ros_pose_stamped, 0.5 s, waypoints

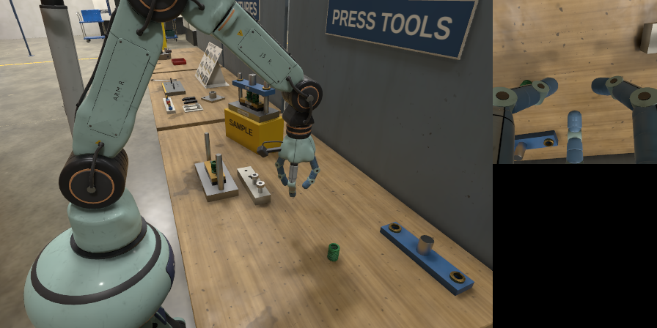R 449 -25 160, 0 1 -100, 59 81 1, 44, tips 0 -30 147, 26 15 146, -26 15 147. Base. Camera 124 -617 608, 27 83 -50, 95 -32 -2
pose: {position: {x: 0.4494, y: -0.0249, z: 0.1599}, orientation: {x: -0.309, y: -0.951, z: -0.005, w: 0.000}}
gripper: {position: 0.0437}
thumb: {thumb_x: 0.0000, thumb_y: -0.0301, thumb_z: 0.1468}
index: {index_x: 0.0258, index_y: 0.0149, index_z: 0.1463}
middle: {middle_x: -0.0257, middle_y: 0.0146, middle_z: 0.1466}
base: {forward: 0.0000, left: 0.0000, turn_left: 0.000}

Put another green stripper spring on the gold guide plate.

pose: {position: {x: 0.5078, y: -0.1483, z: 0.0806}, orientation: {x: -0.331, y: -0.944, z: -0.001, w: 0.003}}
gripper: {position: 0.0439}
thumb: {thumb_x: 0.0000, thumb_y: -0.0302, thumb_z: 0.1467}
index: {index_x: 0.0263, index_y: 0.0155, index_z: 0.1463}
middle: {middle_x: -0.0264, middle_y: 0.0145, middle_z: 0.1466}
base: {forward: -0.0001, left: 0.0001, turn_left: 0.000}
